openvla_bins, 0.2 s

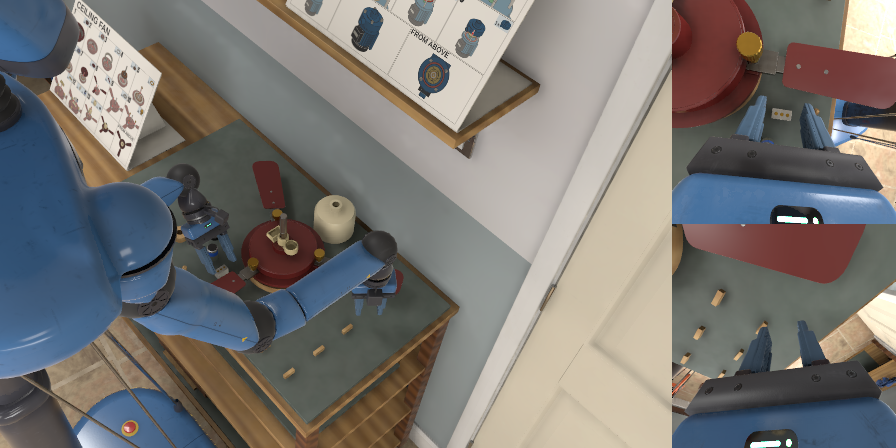R 75 190 1651, -6 63 78, 100 -1 8, 38. L -275 91 1732, 32 86 41, -75 49 -45, 49. Base. Camera 2284, 6 -63 -78

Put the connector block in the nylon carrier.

128 128 128 128 128 128 104 128 128 128 128 128 128 133 128 128 128
